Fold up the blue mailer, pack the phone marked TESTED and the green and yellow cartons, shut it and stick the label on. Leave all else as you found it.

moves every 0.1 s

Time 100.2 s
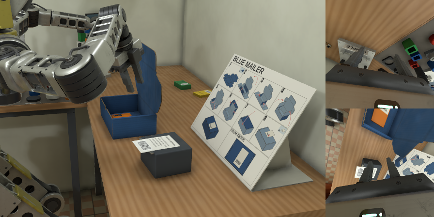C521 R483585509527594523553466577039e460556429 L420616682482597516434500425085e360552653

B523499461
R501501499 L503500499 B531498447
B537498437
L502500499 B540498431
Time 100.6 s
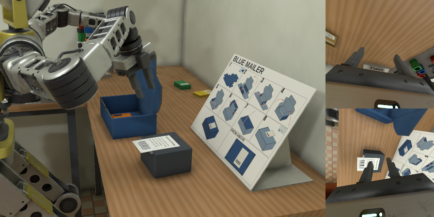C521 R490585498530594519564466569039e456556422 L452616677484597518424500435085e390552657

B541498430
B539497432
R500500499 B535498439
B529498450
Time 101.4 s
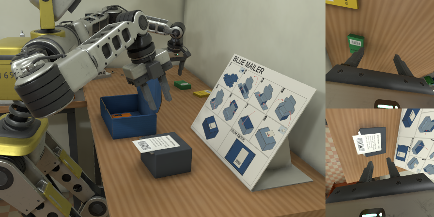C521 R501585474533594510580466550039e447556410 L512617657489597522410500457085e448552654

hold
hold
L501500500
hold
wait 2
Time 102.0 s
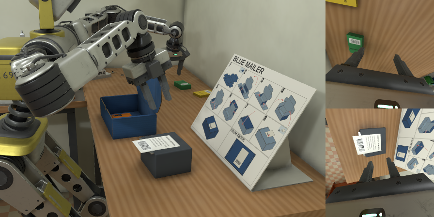C521 R501585474533594510580466550039e447556410 L512616657490597522410500457085e447552655

L516501517494500497500
L531501533489500495500
L532502534488500495500
L525501526491501495500
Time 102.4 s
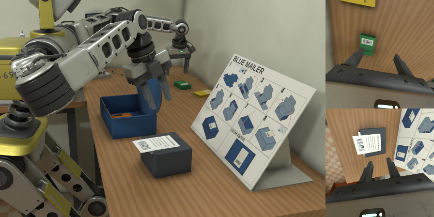C521 R501585474533594510580466550039e447556410 L522617667494599510410499457085e454554651

L522500523492501495500
L518500518494500496500
L511501511497500498500
L505500505499500499500
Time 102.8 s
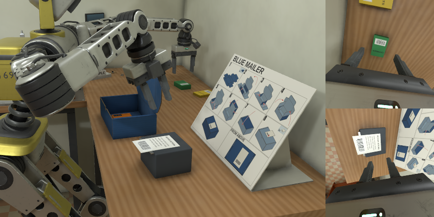C521 R501585474533594510580466550039e447556410 L529617675500600501409500458085e464559644

hold
hold
L500500500500500500500
hold
hold
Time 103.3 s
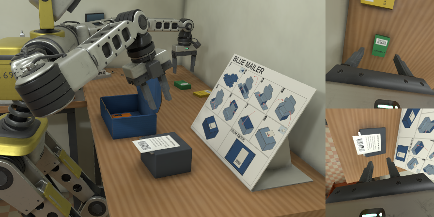C521 R501585474533594510580466550039e447556410 L529617675500600500409500458085e465559643

L499514501
L498535501500501500500
L498545501
L499539501
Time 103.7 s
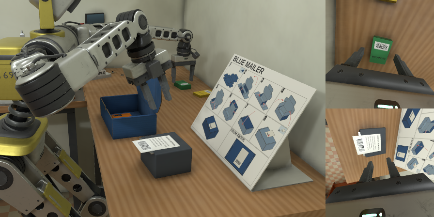C521 R501585474533594510580466550039e447556410 L529631676500600500409500459085e465565643

L500524500
L499510500
hold
hold
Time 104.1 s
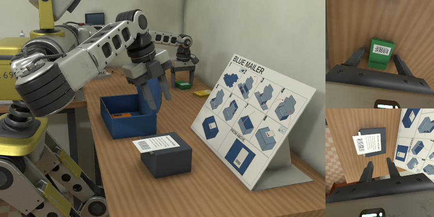C521 R501585474533594510580466550039e447556410 L528635676500600500409500459085e465568643

L500500500500500500497
hold
hold
L500500500500500500497
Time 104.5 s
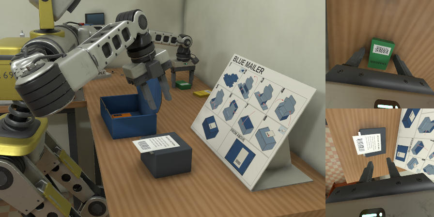C521 R501585474533594510580466550039e447556410 L528635676500600500409500459079e465568643

hold
L500500500500500500497
hold
L500500500500500500497
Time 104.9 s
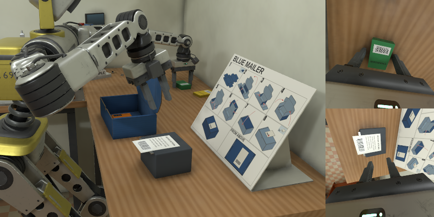C521 R501585474533594510580466550039e447556410 L528635676500600500409500458073e465568643

hold
L500500500500500500497
hold
L500500500500500500497
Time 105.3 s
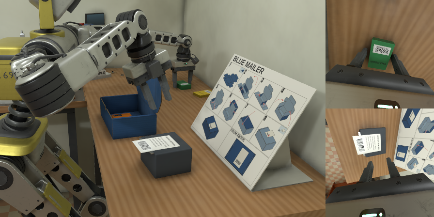C521 R501585474533594510580466550039e447556410 L528635676500600500409500458067e465568643

hold
L500500500500500500497
hold
L500500500500500500497
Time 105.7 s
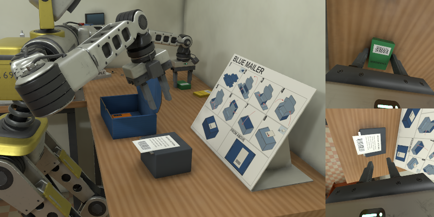C521 R501585474533594510580466550039e447556410 L528635676500600500409500458061e465568643

hold
L500500500500500500497
hold
L500500500500500500497
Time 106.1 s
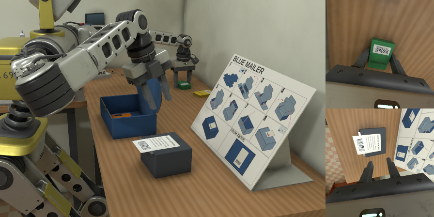C521 R501585474533594510580466550039e447556410 L528635676500600500409500458055e465568643

hold
L500500500500500500497
hold
L500500500500500500497
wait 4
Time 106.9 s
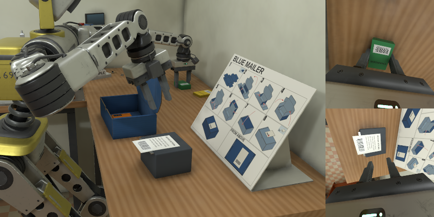C521 R501585474533594510580466550039e447556410 L528635676500600500409500458051e465568643

L500472499
L499448496
L493451487
L487471477
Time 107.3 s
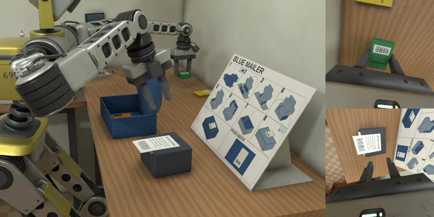C521 R501585474533594510580466550039e447556410 L527620673500600500409500459051e460559647

L484481471
L481486462e470485516
L476493452e471490515
L473497445
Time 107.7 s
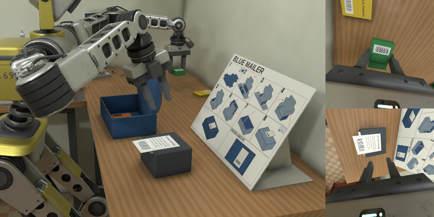C521 R501585474533594510580466550039e447556410 L519614657500600501409501458051e447553655

L471497443499499500500
L470497441
L470497440
L478498456
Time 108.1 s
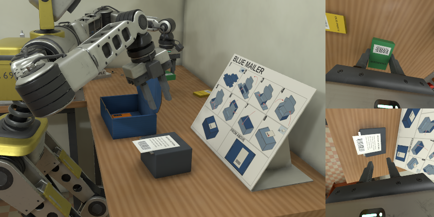C521 R501585474533594510580466550039e447556410 L506612633501600501410501457051e438554659

L490499479
L498500495
hold
L500500500
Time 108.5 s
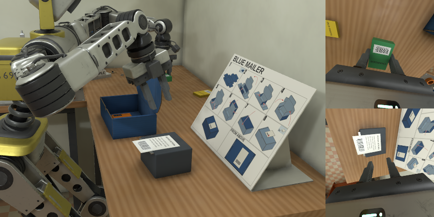C521 R501585474533594510580466550039e447556410 L503612628501600500410501457051e438554659

B494500494
B481500479
B467501463
R497499498 L499498499 B459502455
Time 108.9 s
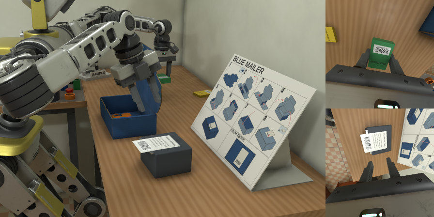C521 R490586469534594508583466545039e433556408 L502612622500600500407500463051e438554656

B462502458
B475501472
R502501501
R503501502 L501502501
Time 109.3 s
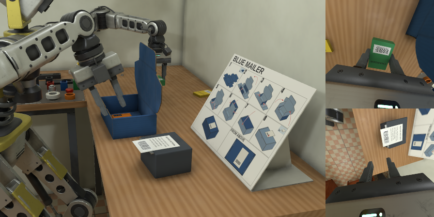C521 R472585461535594505586466538039e410556405 L497612613501600500404500471051e437554653

hold
hold
hold
hold
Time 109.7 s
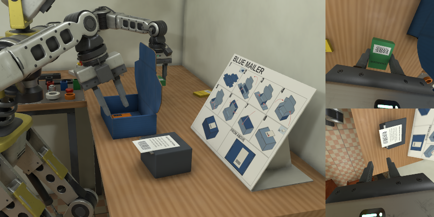C521 R474585462535594506586466538039e411556406 L498612613500600500404500471051e437554653

L502473498501500496500
L504446496501500492500
L504433494501500490500
L502435494501500491500
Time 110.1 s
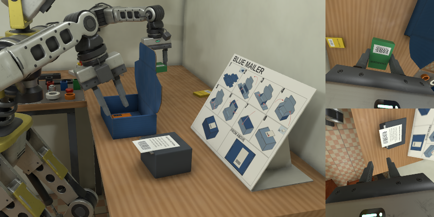C521 R474585462535594506586466538039e411556406 L499598612508600501405508471051e436550653

L495437490501500492500e497480496
L488440485500500493500e496479496
L480443480499500493500e496480495
L475447477499500494500e496480495
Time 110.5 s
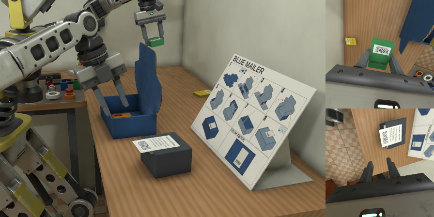C521 R474585462535594505586466538039e411556406 L494568606521598501407521471051e434542652

L468459471499500495500
L462474464499500497500
L458495460498500500500
L457512458498500503500
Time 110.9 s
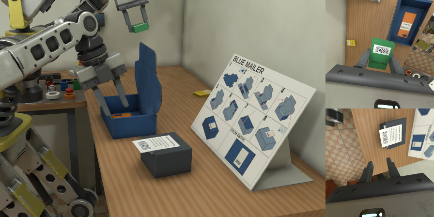C521 R473585462535594506586466538039e411556406 L478556592526596499408525470051e433535649

L461529460498500505500e504492493
L469541464498499506500e507495493
L480553473499499508500e512502495
L491562480499500509500e518509495
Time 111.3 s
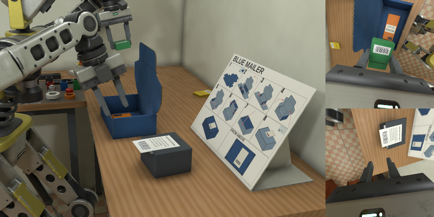C521 R473585462535594505586466538039e411556406 L465572577519598498407517469051e436533646

L499565485500500509500e522512493
L502564487500500509500e525514490
L503560488501500509500e527515488
L503553490501500508500e526516487
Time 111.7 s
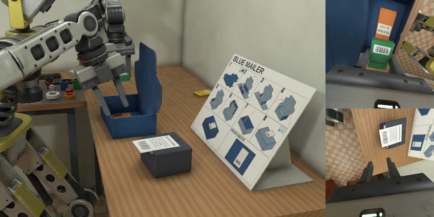C521 R474585462535594505586466538039e411556406 L465599571506600500405505469051e447539642

L503536494500500506500e516511492
L502518497
L501506499
L500501499500500500500
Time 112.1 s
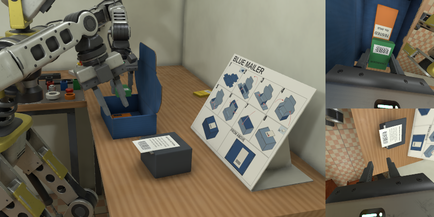C521 R474585462535594505586466538039e411556406 L466609570500600500405500469051e452542639

hold
hold
L500518500
L500537500
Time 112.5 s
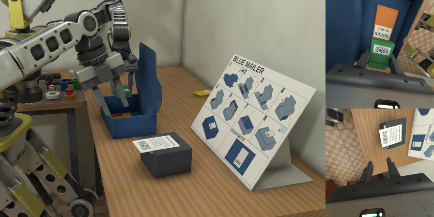C521 R473585462535594506586466538039e411556406 L466612569500600500405500469051e452543639

L500543500
L500538500
L500530500
L500522500
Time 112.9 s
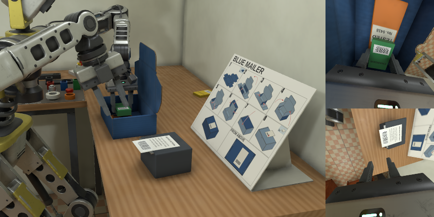C521 R474585462535594505586466538039e411556406 L466627569500600500405500469051e457551637

L500512500e503502497
hold
hold
L500500500500500500514
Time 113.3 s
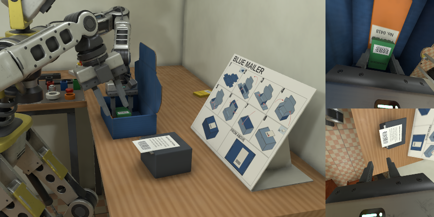C521 R473585462535594505586466538039e411556406 L466631569500600500405500469051e458551637

hold
hold
hold
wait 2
L500473500
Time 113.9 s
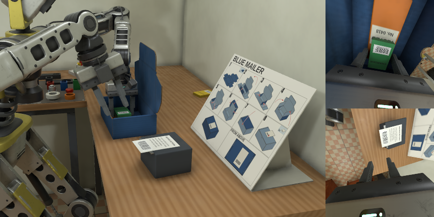C521 R474585462535594505586466538039e411556406 L466632569500600500405500469065e458551637

L500446500500501500500
L500434501501504499500
L500435502502508499505e484470502
L500435502504514497500e487471498
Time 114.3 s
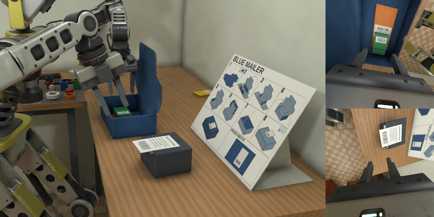C521 R474585462535594505586466538039e411556406 L466610570501600500404501473067e451541639

L499435502506521495503e489472495
L499435503507525495500e489474493
L500435503508527494504e489475492
L502435505508527494500e490479493
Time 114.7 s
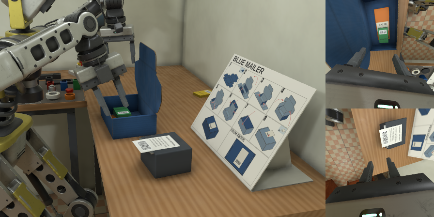C521 R473585462534594505586466538039e411556406 L466579571511599508401511509077e446529637

L507438509508527495500e491483495
L522453521507523496500e490493503
L537469534507519496503e485498510
L546483542506514497500e486503513
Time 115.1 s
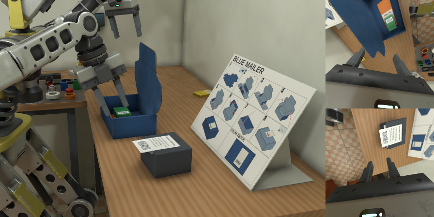C521 R474585462535594506586466538039e411556406 L474558579522597512411515543080e441525638

L548490544505512498500e489505511
L549493545505511498500e495508509
L549496546505511498503e500511507
L543507547506511498500
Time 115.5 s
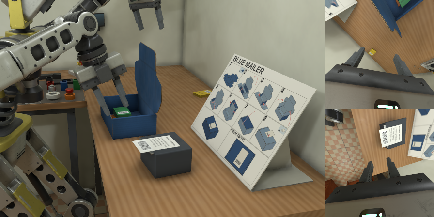C521 R473585462535594506586466538039e411556406 L495555598526595514420513558083e438529642

L536520547506510498500
L528535543506509498500
L525546537505509498500
L530549532505508498500
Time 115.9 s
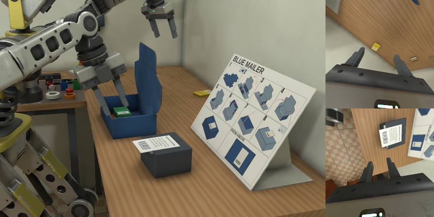C521 R473585462535594506586466538039e411556406 L508568615531594517429510570083e437539649

L536546530504507499503e504515504
L540543529504507499500
L541542529504507499503
L541543528504507499500
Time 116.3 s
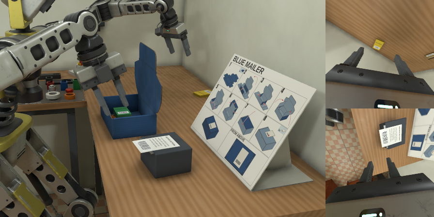C521 R473585462535594506586466538039e411556406 L522584626533592519436507577088e441545649

L541543528504507498500
L541543528504507498500
L541542528504507499500
L540539526504506499500
